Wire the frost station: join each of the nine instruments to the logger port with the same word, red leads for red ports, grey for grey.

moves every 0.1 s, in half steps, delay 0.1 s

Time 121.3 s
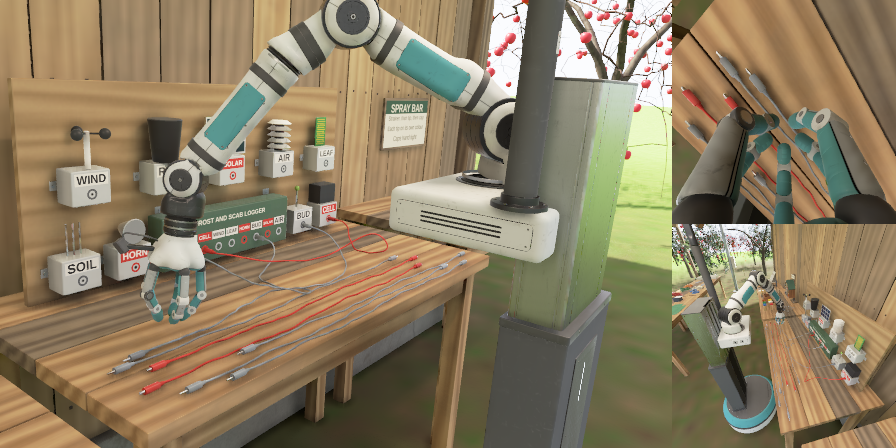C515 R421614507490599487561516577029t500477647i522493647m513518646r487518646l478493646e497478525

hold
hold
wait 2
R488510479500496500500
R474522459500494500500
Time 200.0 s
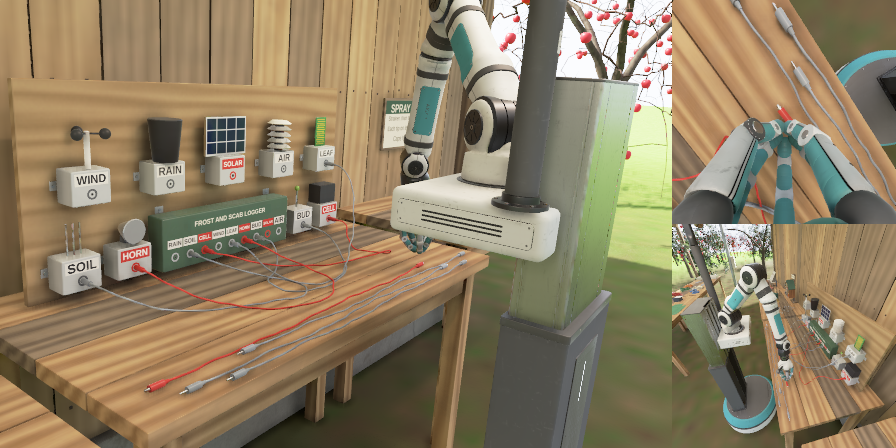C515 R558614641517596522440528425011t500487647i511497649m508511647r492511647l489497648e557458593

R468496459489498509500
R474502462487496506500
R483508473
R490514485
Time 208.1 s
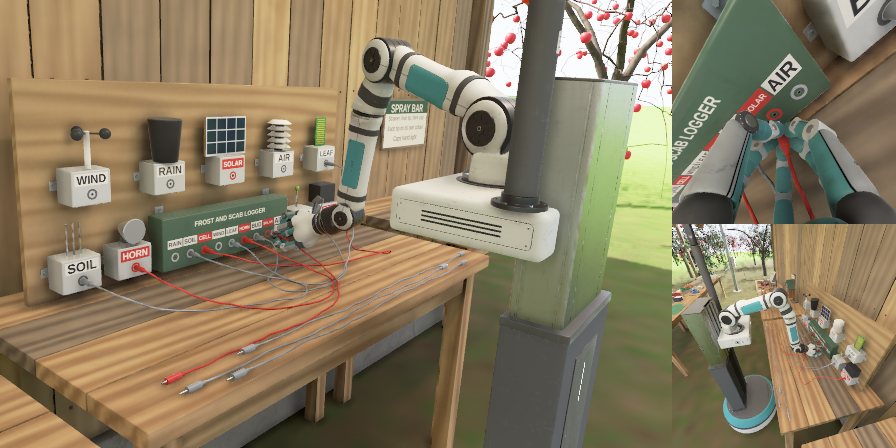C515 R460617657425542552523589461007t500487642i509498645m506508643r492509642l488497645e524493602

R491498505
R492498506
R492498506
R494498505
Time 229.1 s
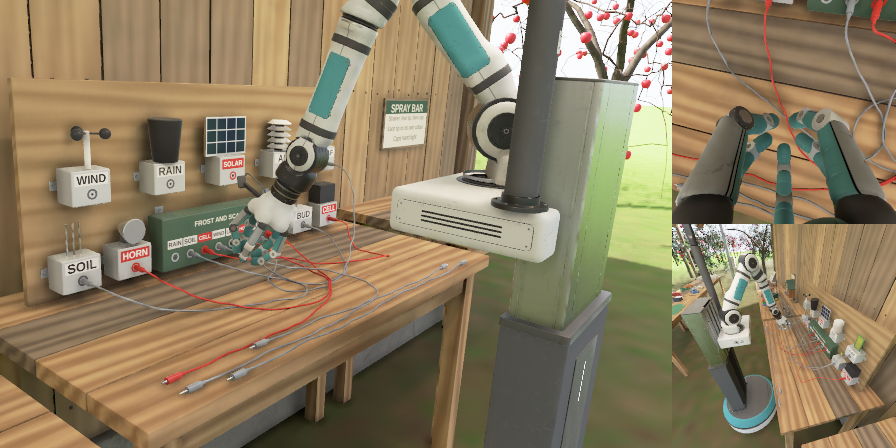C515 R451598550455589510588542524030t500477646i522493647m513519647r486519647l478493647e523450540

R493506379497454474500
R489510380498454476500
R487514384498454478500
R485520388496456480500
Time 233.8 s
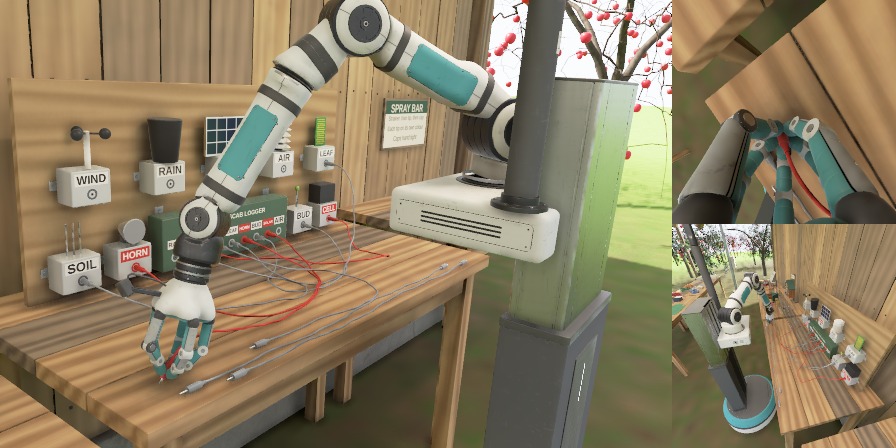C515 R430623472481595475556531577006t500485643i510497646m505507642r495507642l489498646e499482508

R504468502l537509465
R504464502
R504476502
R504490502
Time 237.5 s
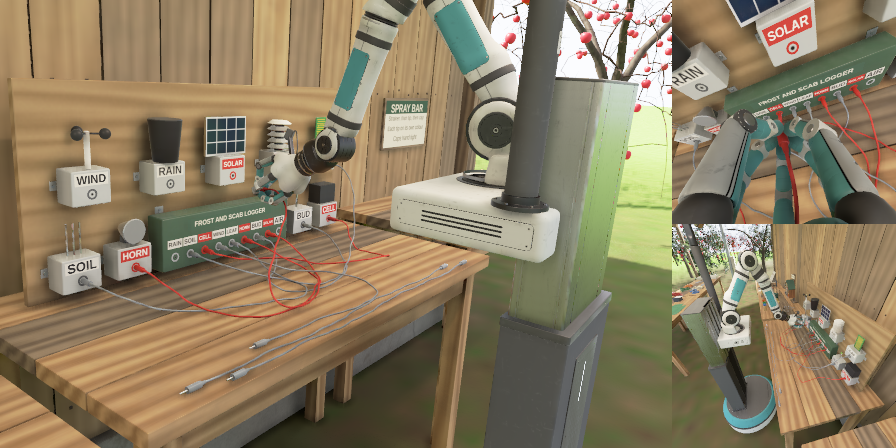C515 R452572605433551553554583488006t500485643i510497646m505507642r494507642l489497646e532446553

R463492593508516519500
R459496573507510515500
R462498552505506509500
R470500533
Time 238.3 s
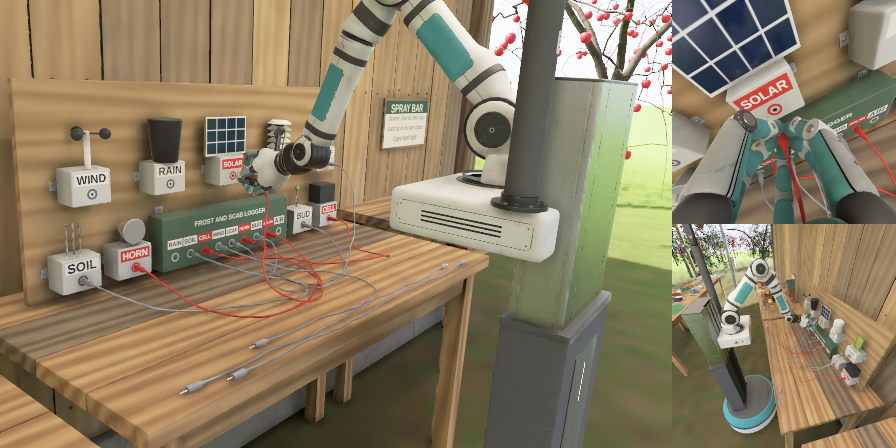C515 R440571627434539564541591488006t500485642i510497646m505507642r494507642l489498646e523456564

hold
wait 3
R501498502
R497498505500498500500
R494498508500496500500
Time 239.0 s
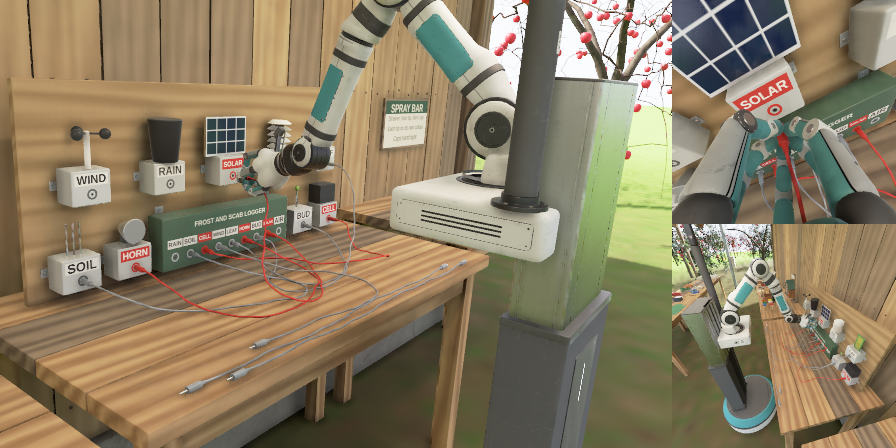C515 R440571627433538564540591488006t500485642i510497646m505507642r494507642l489498646e522456564

R494498508500496503500
R495498507
R494498508501498502500
R494498508500498500500
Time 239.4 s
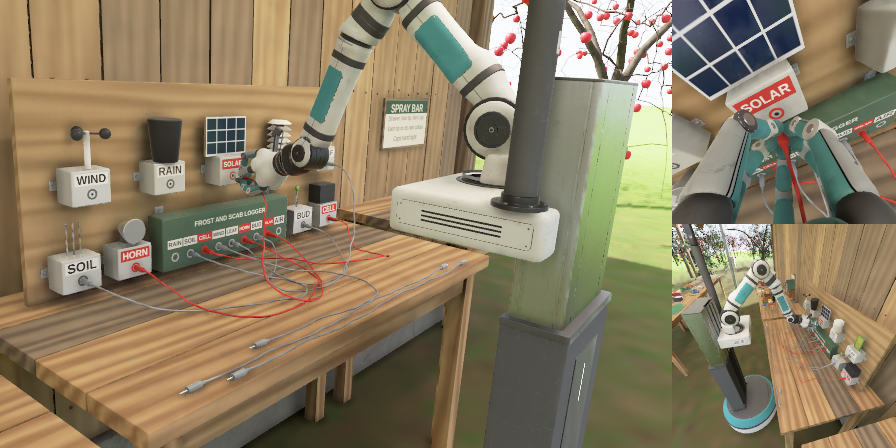C515 R438571629432538562540591489006t500485642i510497646m505507642r494507642l489498646e522457566

R495498507
R495498507
R494498508
R494498508
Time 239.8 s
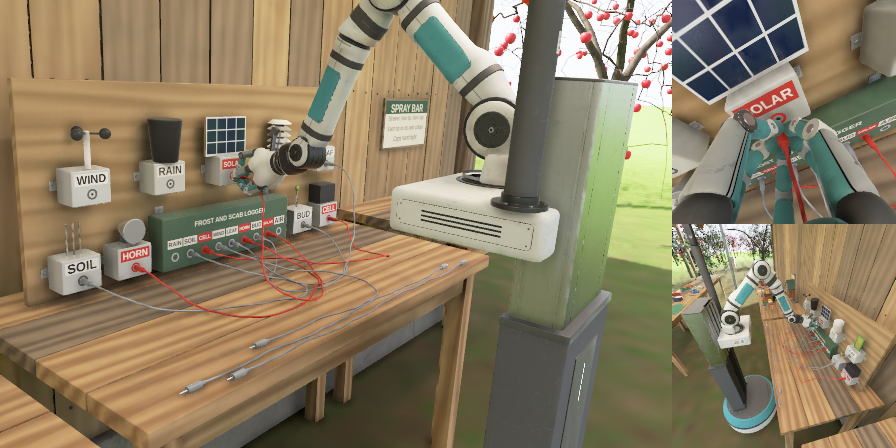C515 R436571631431538562540591489006t500485642i510497646m505507642r494507642l489498646e521458566

R492498506
R491498508
R489498509
R488498510
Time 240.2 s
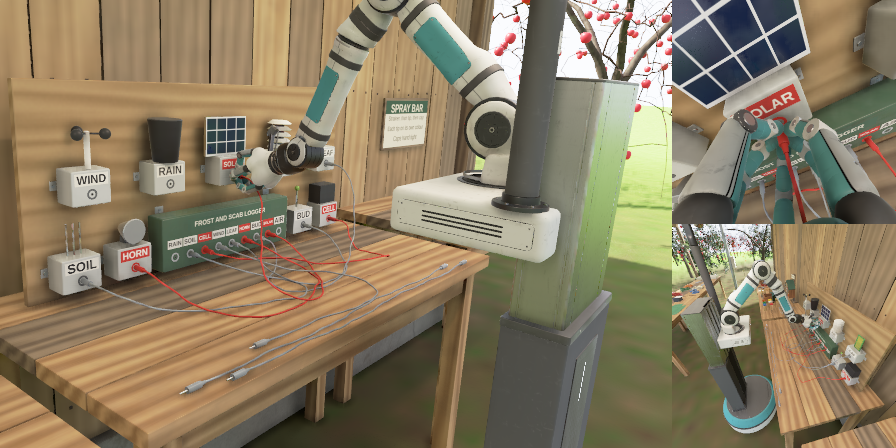C515 R435571632431538562540591489006t500485642i510497646m505507642r494507642l489498646e521459567

R485498513
R482498515
R483498514
R482498515
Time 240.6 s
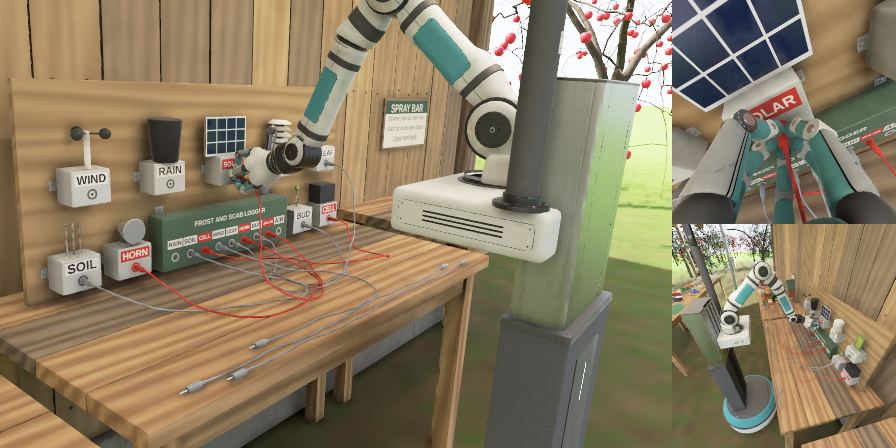C515 R434571633431538562540591489006t500486642i510498645m505507642r494508642l489499645e520460567

R477498519
R474498522
R498502504500500500500
R500500503
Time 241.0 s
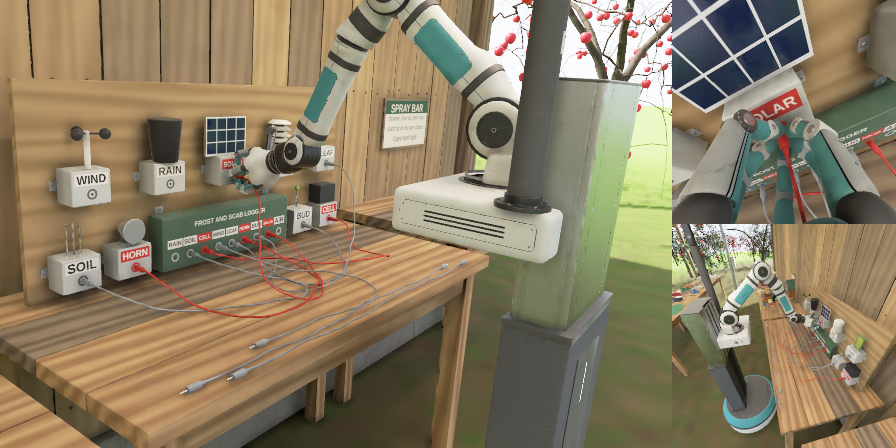C515 R433571633431538562540591489006t500487641i510499645m505508642r494509642l489500645e520460568

hold
hold
hold
hold
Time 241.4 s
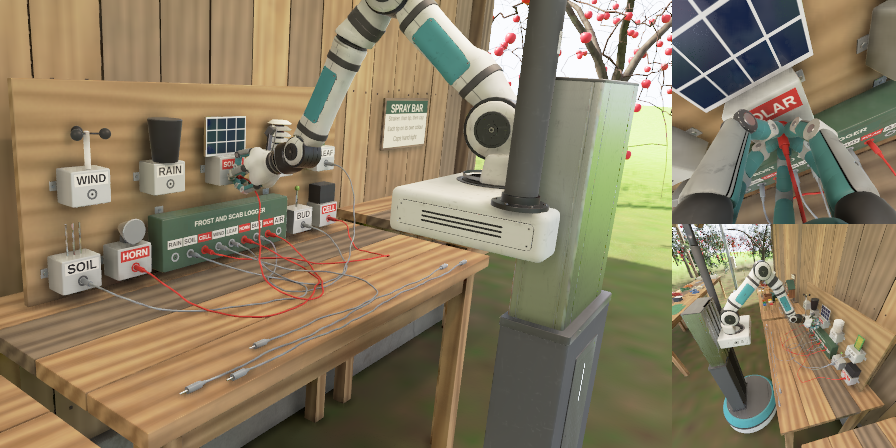C515 R434571633431538562540591489006t500487641i510498645m505508642r494508643l489499645e520459567

R501498502
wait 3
R503498500
hold
hold
Ri464511465m480474472r518474472l536509466
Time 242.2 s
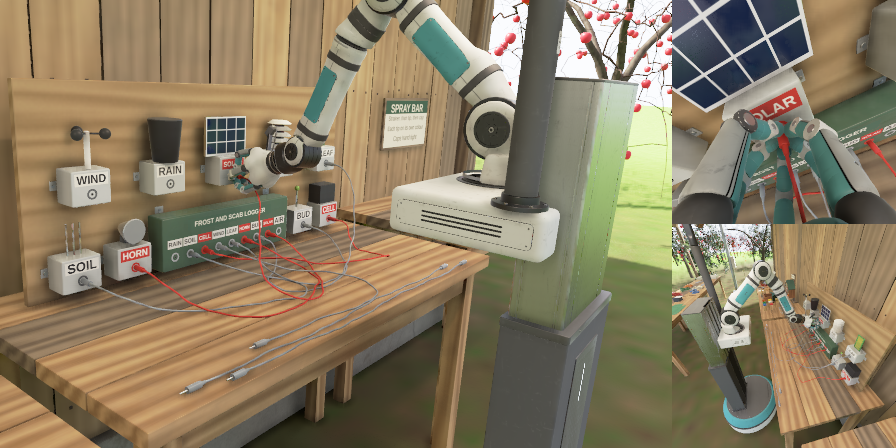C515 R434571633431538562540591489006t500486641i510498645m505508642r494508643l489499645e520459567

Ri465511466m481475473r517474473
R501498502t500510494i481506485m488486488r509485488l520505485
R500498503t500499500i502500500m498500500r498500500l498500500
R498500504i503500500r497500500l498500500
Ri503500500m499500500r498500500l498500500
Rt500499500m499500499r499500499l499500499
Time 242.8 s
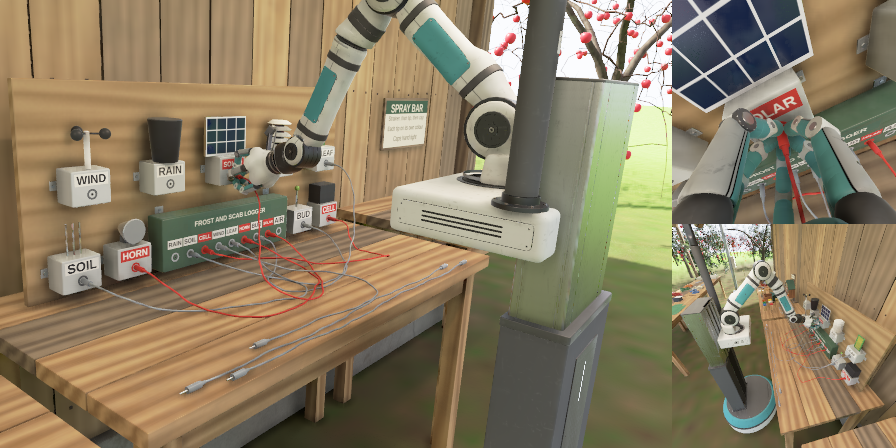C515 R433571633431538562540591489010t500485642i513497646m505509644r491510643l485498646e520459567

Ri502500500m500500499r499500499l499500499
Rt500498501m500501499r498501500l498500500
Rt500498500l499500500
R503498500r499500500
Rt500498501i499500500
R504498499501500502500t500498501m501500500l501500500
hold
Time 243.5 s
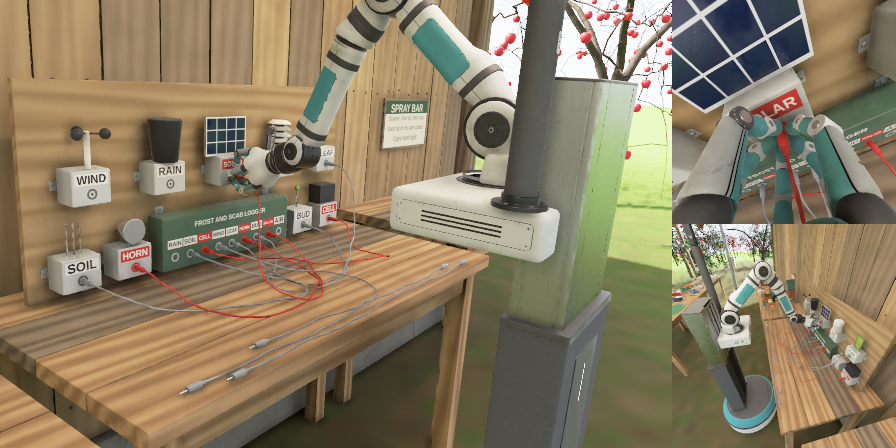C515 R433571633431538562540591489013t500483641i514497645m506510643r490511643l484498646e520459567

R515496490
R535492473t500499500
R560486456498498494500t500498502i503498500m504504501r497504501l498499500
R579480442496496485500t500497503i506497501m505506502r496505502l495497500
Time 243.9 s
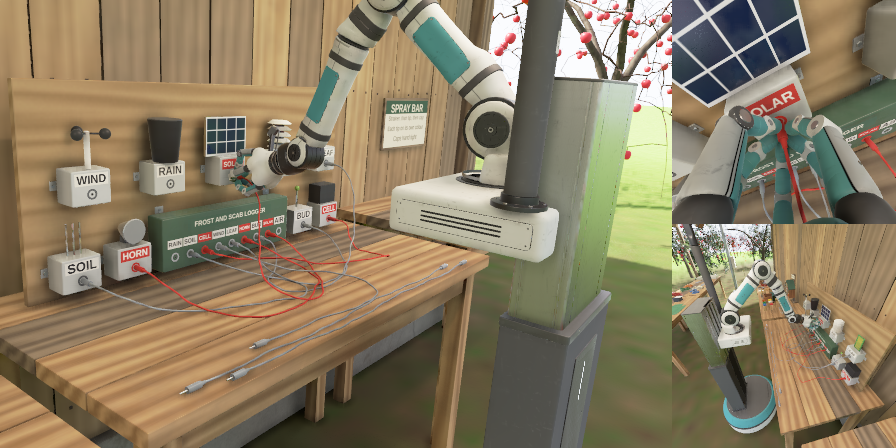C515 R437571630431537562540591489014t500481642i514497645m506511643r490511643l484497646e522458566

R587482426497492474500t500496503i508496501m505506503r496506503l494496501
R584492410498484463500t500497502m504505502r498505502
R572508399500476456500t500499502
R560526391500468453500m502502501
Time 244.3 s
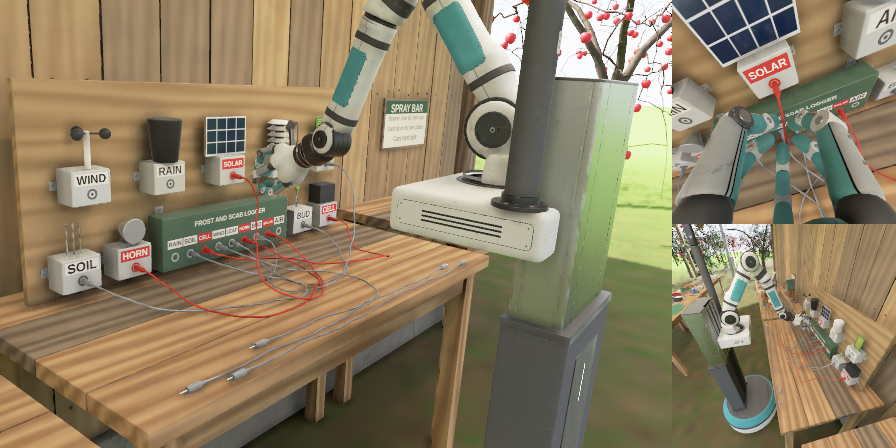C515 R454568614435551557556582491027t500478645i520494646m511517646r486517646l479494646e535445556

R551538385499464452500r500501501
R546542384497460453500
R544544383496454454500
R541548386493452457500r501500500
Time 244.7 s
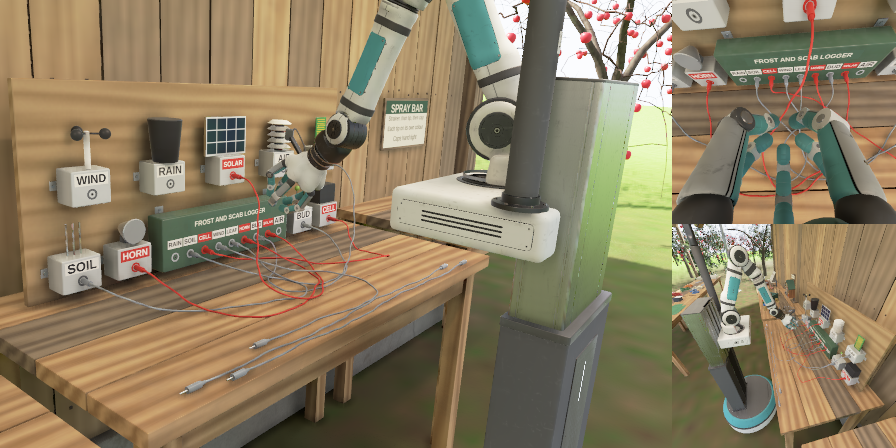C515 R466576589444572541581558509030t500477647i522493646m513518646r486519647l478493647e543440547

R538550386491450458500
R532552385487448459500
R528554386484446462500
R523556390483446464500
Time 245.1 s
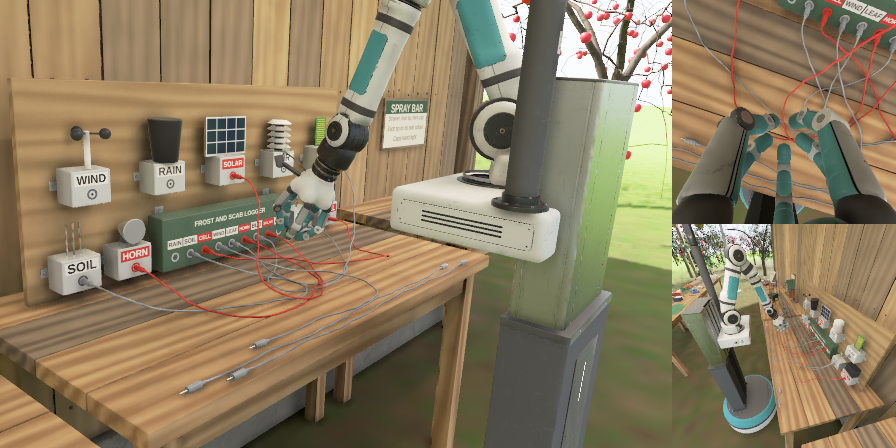C515 R474588563459589518587532538030t500477647i522493646m513518646r486519647l478493647e542440542

R516558394482448468500
R505562397483452473500
R496562407485460479500
R490558425489468483500
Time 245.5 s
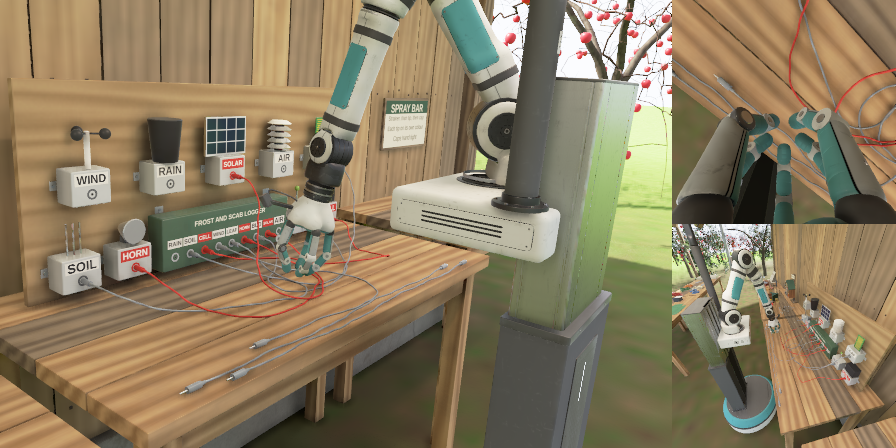C515 R478602539479598495573519566030t500477647i522493646m513518646r486519647l478493647e529446539

R485548445494478489500
R485536460496486495500
R491522476499492498500
R495510491
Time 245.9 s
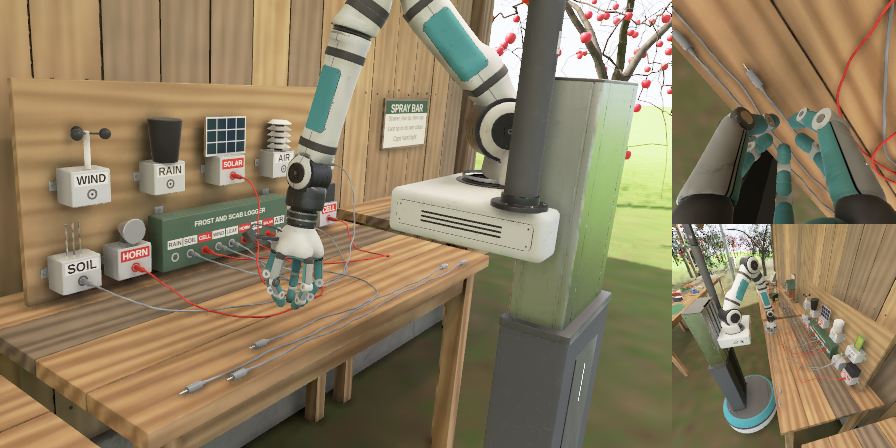C515 R475613526490599488562516577030t500477647i522493646m513518646r486519647l478493647e516455534

hold
R502500499
R502498499
hold
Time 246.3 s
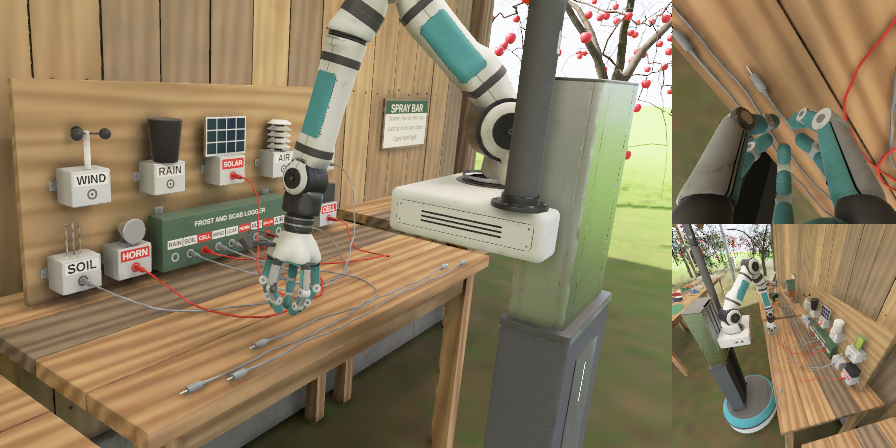C515 R474614525490599488561516578030t500477647i522493646m513518646r486519647l478493647e514456533

hold
hold
R488512479
R473524458498502501500
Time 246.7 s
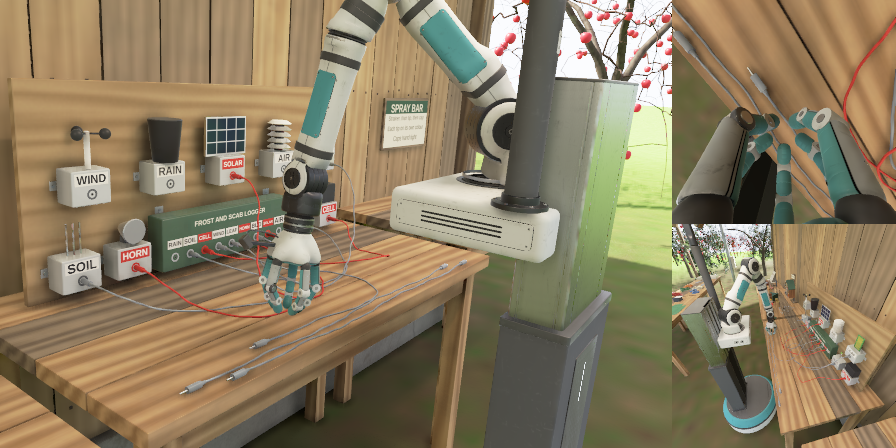C515 R474614524490599487561516578030t500478647i522493646m513518646r486519647l478493647e515456533

R466528450
R467526454
R476526465
R488524479
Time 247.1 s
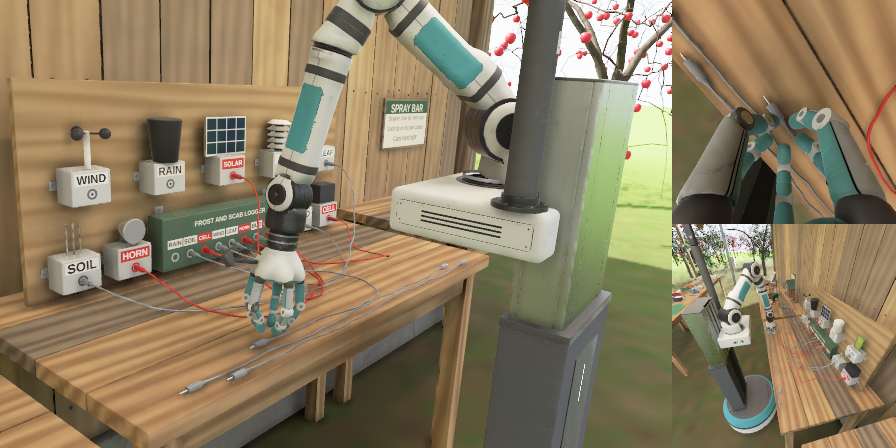C515 R466621514490599487561516577030t500478647i522493646m513518646r486519647l478493647e508463527

R496518493
R500514500
R500512500
R502510499t500499500
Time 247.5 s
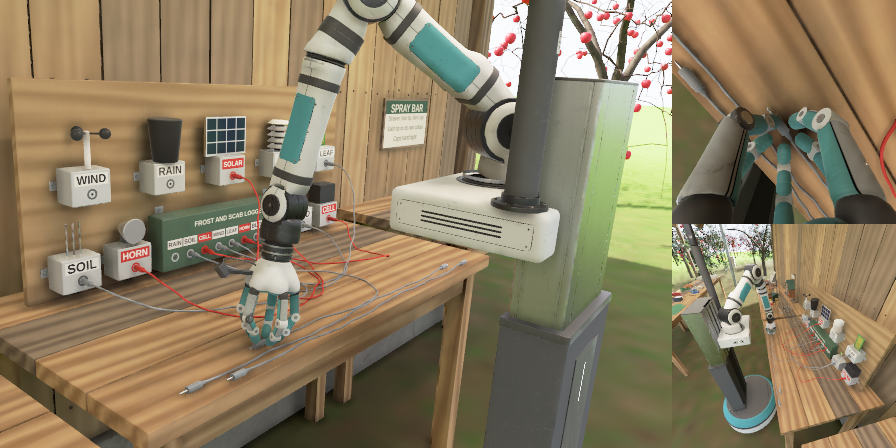C515 R465625512489599487561517577029t500478646i522493646m513518646r486519647l478493647e505467525

R503510497t500498501
R502508496t500497502
R501508494499500498500t500495503
R501510494497500500500t500498502i499500500m499499500r501498500l502500500
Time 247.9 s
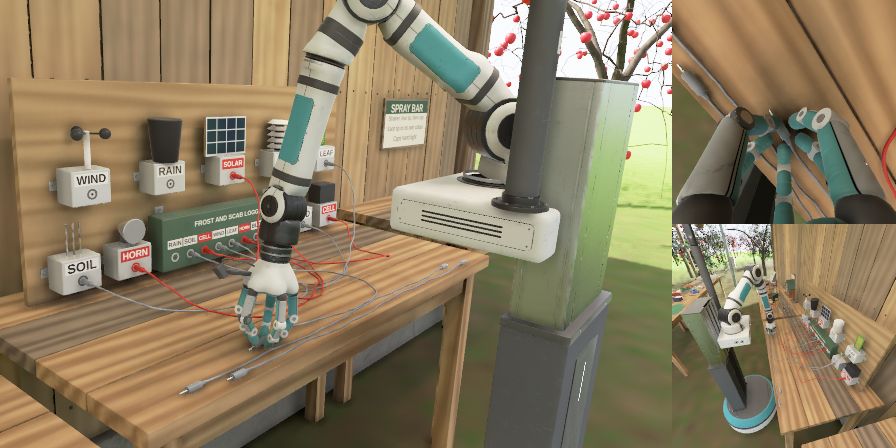C515 R464626511489598486561518577029t500478646i522493646m513518646r486519647l478493647e505467525

R499506493495500504500t500499500i496501500m497496500r503496500l505501500
R499506493492500506500t500498501r503496500
R499508493489500506500i496501500m498496500r503496500l505502500
R496506493489500509500i495502500m501502501r499501501l505502500
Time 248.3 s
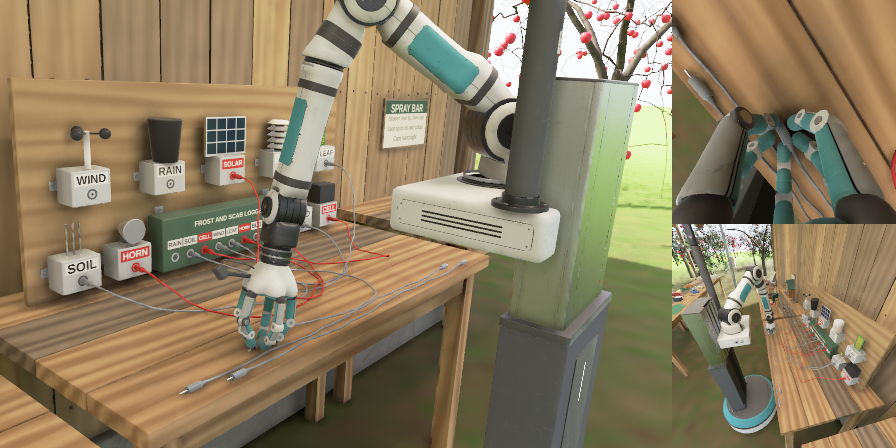C515 R463626509486597482561523576023t500477647i519494646m511514646r489515646l482494647e504468525

R496506493488500510500l505502500
R495506494488500510500i495502500l506502499
R496502495489500509500i495502500l506502500
R496500495492500506500i495501500m502503502l505501500
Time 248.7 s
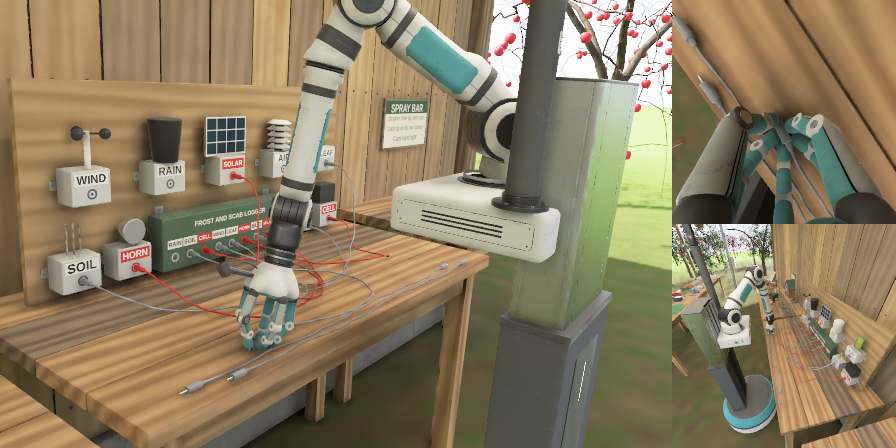C515 R462626508480594474559533574022t500476647i514496647m510514645r490513645l487496647e503469527

R497496497t500505498i495501497m499499500r501499500l505501497
R500492500t500516492i479506485m489485490r511485489l521506484
R501488502t500526484i467510471m481474476r519474476l533510470
R501484502t500525483i462512464m479471470r521471470l538512463
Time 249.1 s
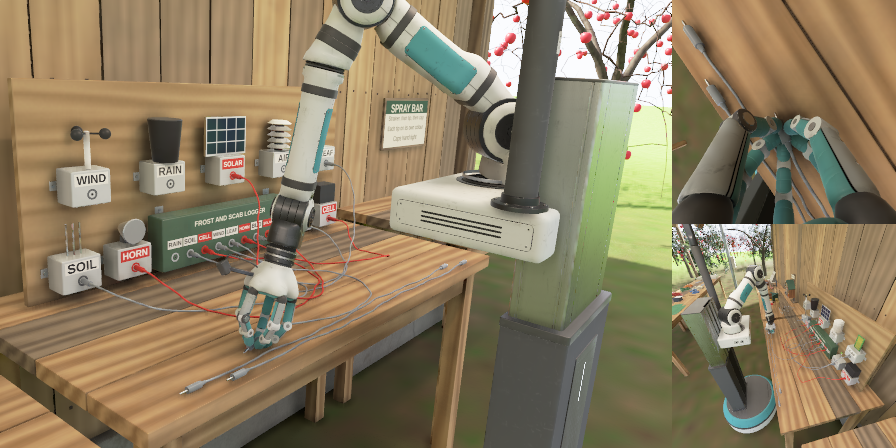C515 R462625507478593472558536573012t500485643i512497646m509511644r492510644l490497646e503469528

R503482500t500518487i462511463m480474472r520475473l537511463
R503480500t500516488m480475473l537511463
R504472502m480476474r519476475l536511466
R505464503t500516489i463511465
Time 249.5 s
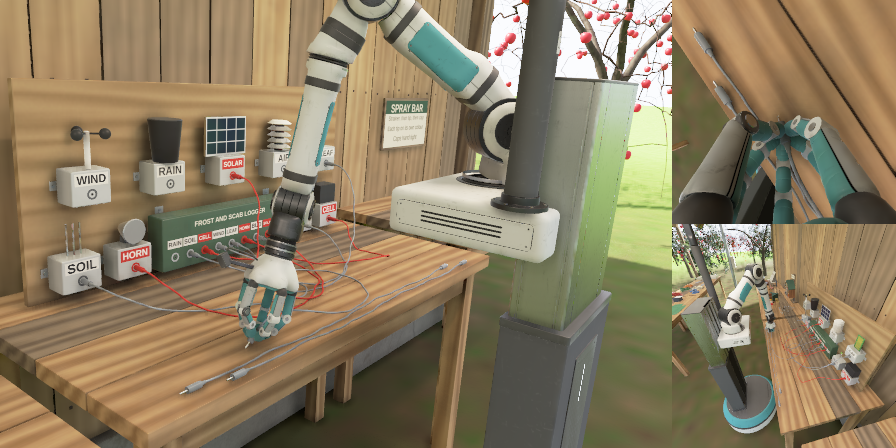C515 R462622507478593472558536573007t500488641i512497645m508509643r493509642l490497645e505466528

R505472503i463511464
R504488502
Ri462511463r520476475l536511465
hold
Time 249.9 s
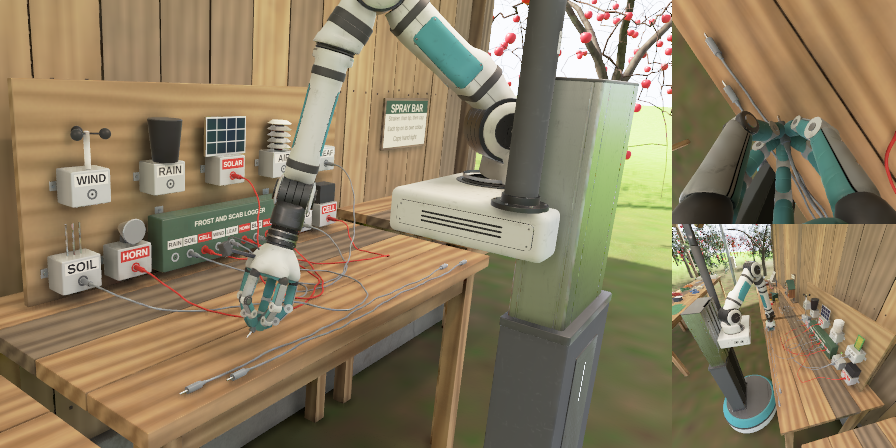C515 R462617508478593472558536573008t500488642i512498645m508510643r493509642l490498645e509462529

R501496502
R489470506501504504500
R472436513502512512500
R453418518506524513500
R440416521510536515500t500515490m479476474r520477475
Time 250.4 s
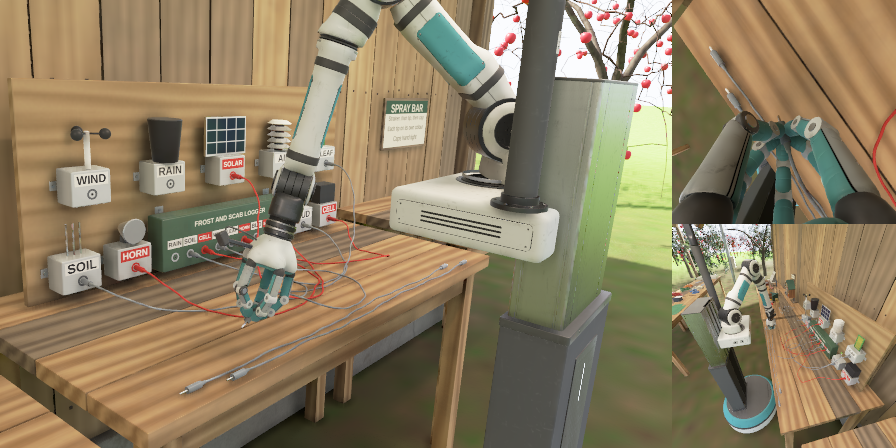C515 R459611509473593474560538571007t500488642i512497645m508510643r493509642l490498645e513458530

R427416524511546517500
R411418530511554519500
R406426531509556521500
R415440529505552522500i462510462r521477475l537511464
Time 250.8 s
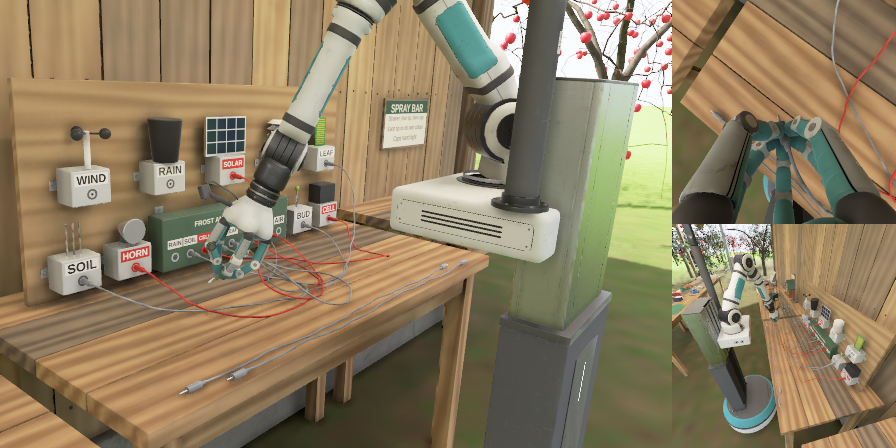C515 R442593516456590492575541551008t500488642i511497645m508510643r493509642l490498645e523450528

R422448525501546523500
R422452528499546524500
R413454533499550530500i462510463m479477474r521478475
R405458539497554534500
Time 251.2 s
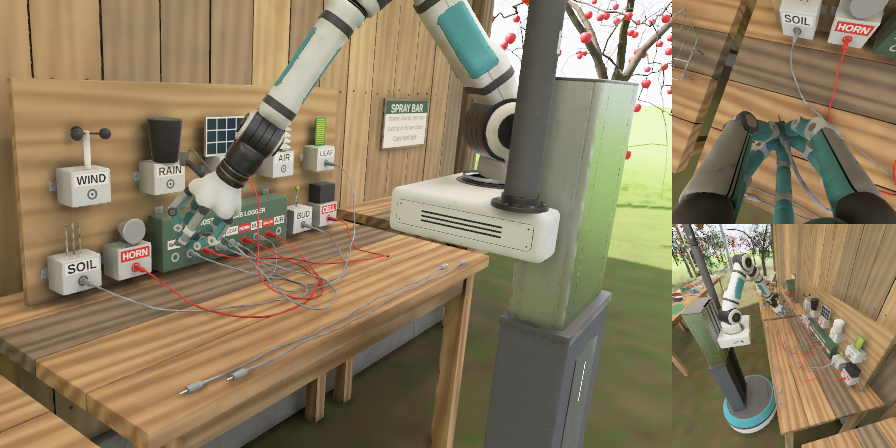C515 R423581523443581513582553522008t500488642i511497645m508510643r493509642l490498645e522451526

R404464544494556536500
R406470547492554538500t500514491l537511463
R407476551492550540500
R414484553494542536500
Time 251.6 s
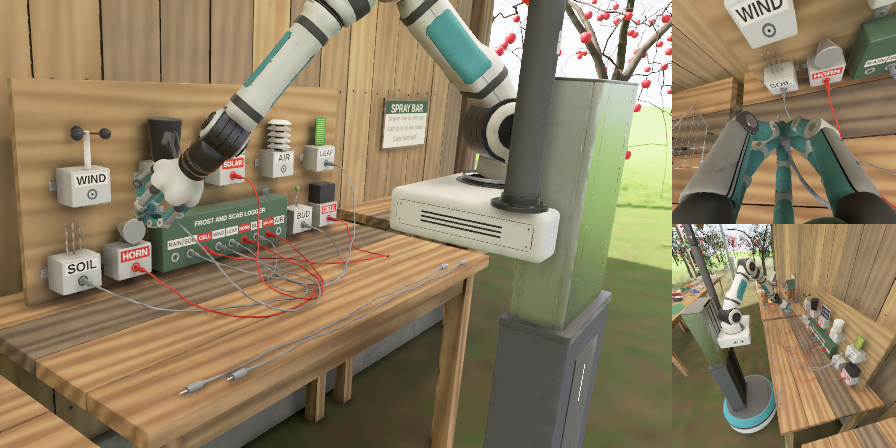C515 R402573533434566535567573487008t500488642i511497645m508510643r493509642l490498645e514458524

R424492553496530529500
R439496545497518521500
R457498536499510511500
R474500522499504506500
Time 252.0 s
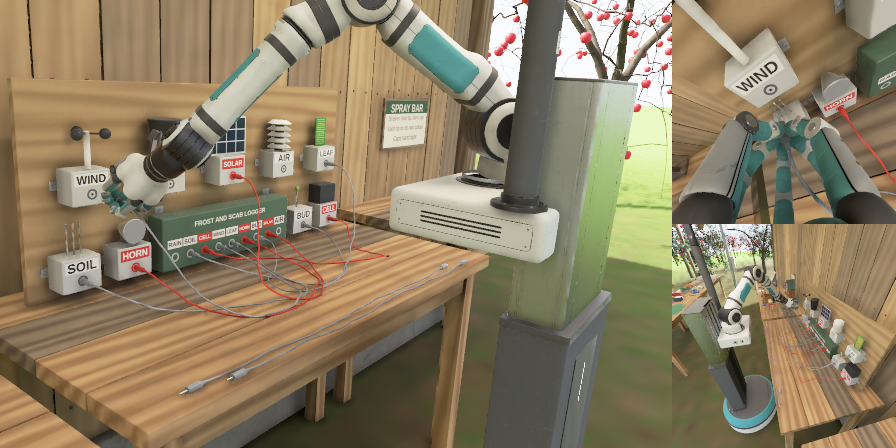C515 R384570544431553549544585470008t500488642i511497645m508510643r493509642l490498645e504469525

R490500510
R498498504
R501496502501500502500i462510462m478477474r522479476l537511462
R503498500
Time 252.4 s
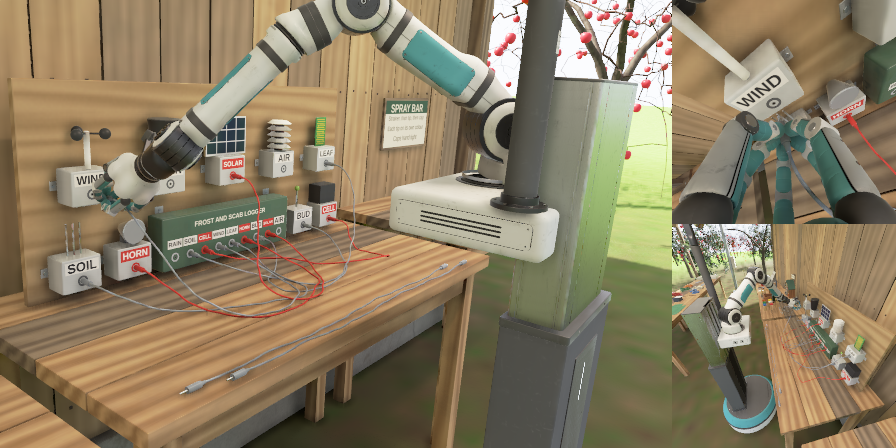C515 R380570547431552550542586469008t500488642i511497645m508510643r493509642l490498645e501472526

hold
hold
Rt500513492
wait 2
R503498503
R498498504
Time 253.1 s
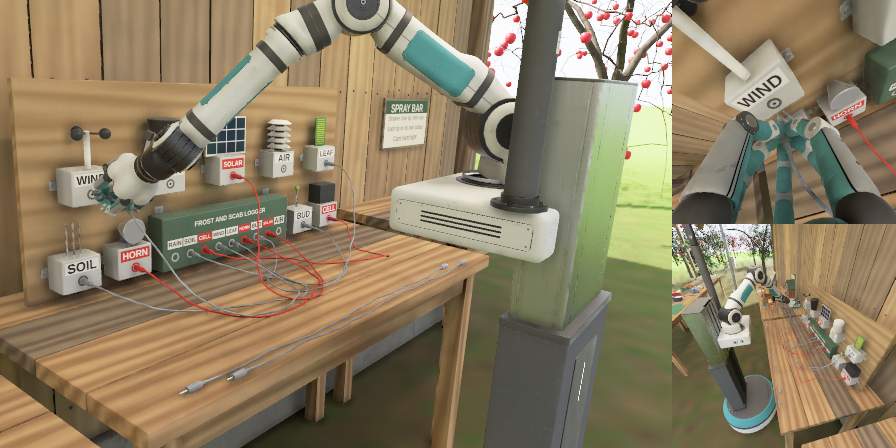C515 R380570547431551550541586470008t500488642i511497645m508510643r493509642l490498645e501472525

R495498507
R494498508501500502500i461510461m478478474l538510462
R494498508
R494498508501500502500
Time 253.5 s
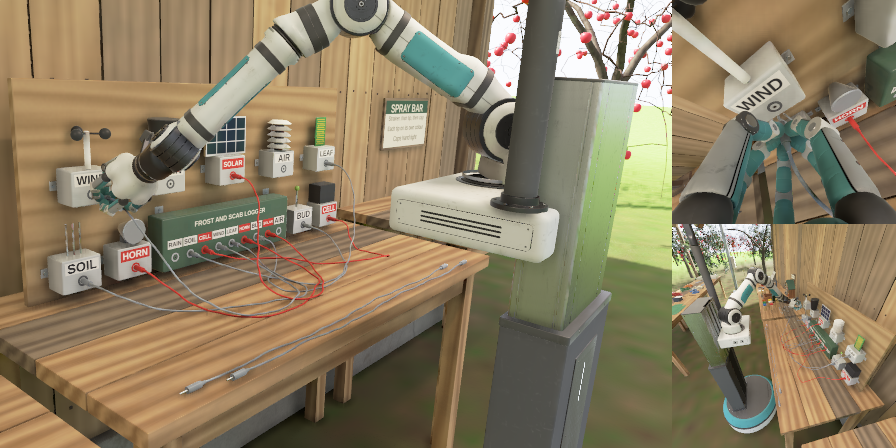C515 R379570548430551551541586470008t500488642i511497645m508510643r493509642l490498645e500473526

R495496507
R495496507
R494496508
R494498508
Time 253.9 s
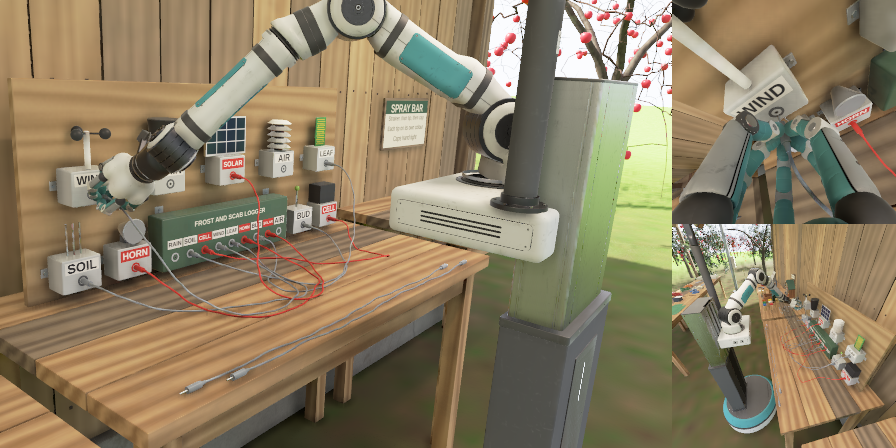C515 R377570550430550551541586470008t500488642i511497645m507510643r493509642l490498645e499474527

R495498507
R495498507t500512493i461510460l538510461
R494498508
R492498509
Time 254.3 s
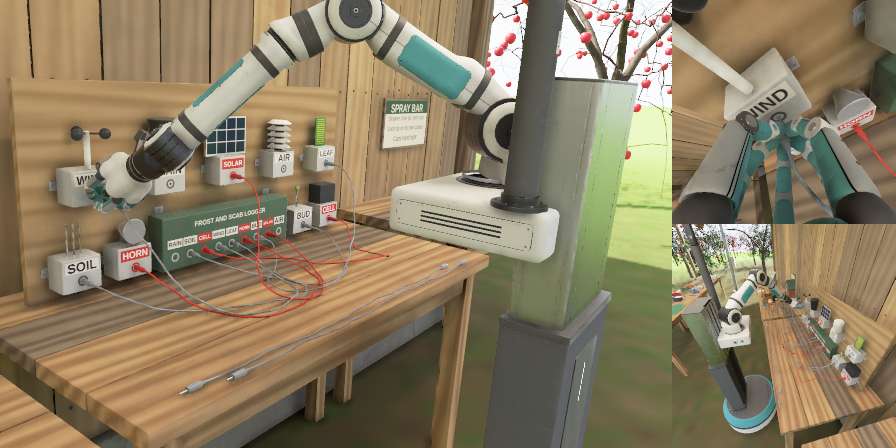C515 R375570551430550551541586470008t500488642i511497645m507510643r493509642l490498645e499476527

R492498512
R492498512
R489498512
R487498513
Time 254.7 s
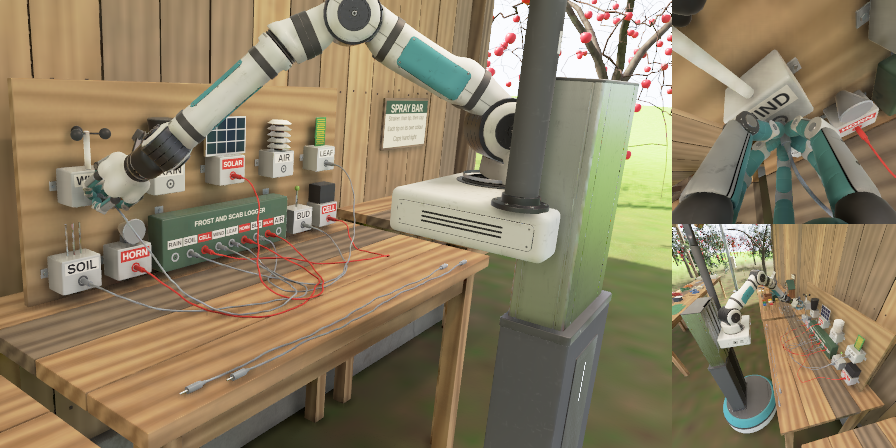C515 R373570552430550551541586470008t500488642i511498645m507510642r493509642l490498645e498477528

R486498517
R484500516
R484498516t500517487i465509468m482474474r518473473l536509467
R481500518
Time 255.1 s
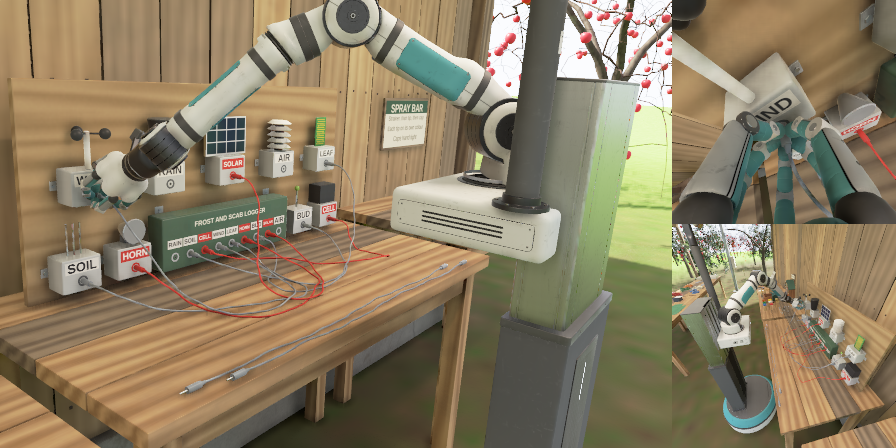C515 R372570553430550551541586471008t500489641i511499644m507511642r494511643l490499645e497478528

R478500521
R498502504
R501500504
hold
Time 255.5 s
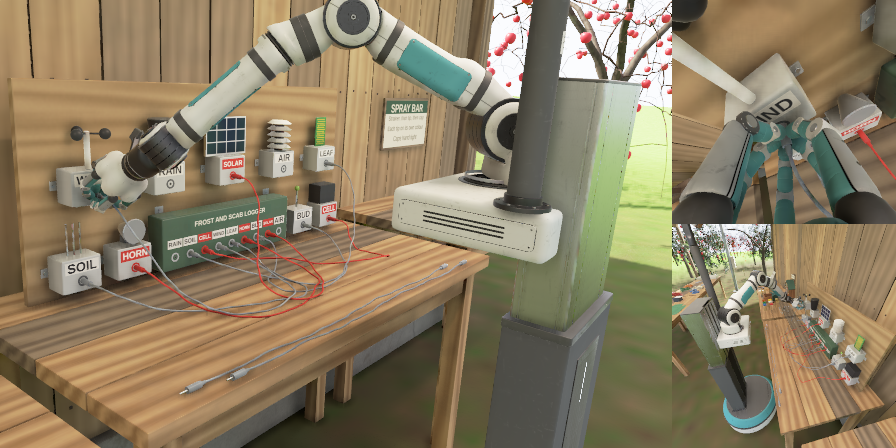C515 R372570553430550551540587471007t500490640i511499644m507511643r494511643l490500645e497478528

R498500507
hold
hold
Rt500514490i467508472m483476477r516475476l533507471
R499500506t500507496i483504489m492488491r508488491l517504489
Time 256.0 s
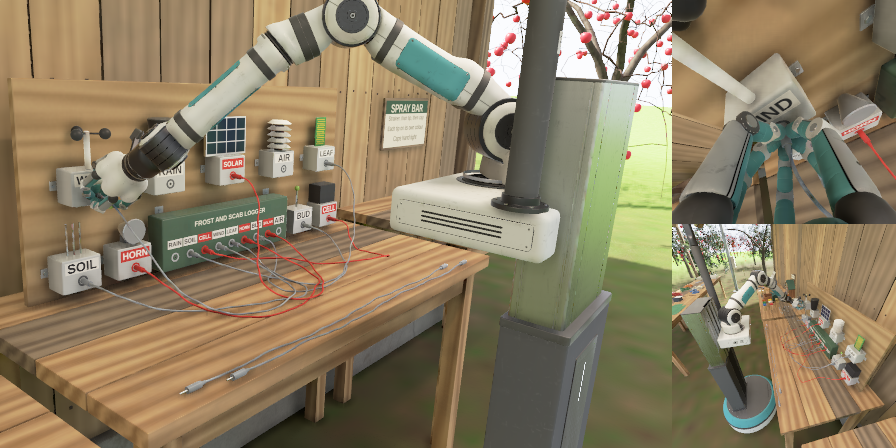C515 R372570553430550551540587471007t500490640i511500644m507511643r494511643l490500645e497477528

Rt500499500i499500500m500499500r500499500l501500500
Ri501500500m500501500r500501500l499500500
R501500504t500499500
R506498501t500499500i500500499m500500499r500500499
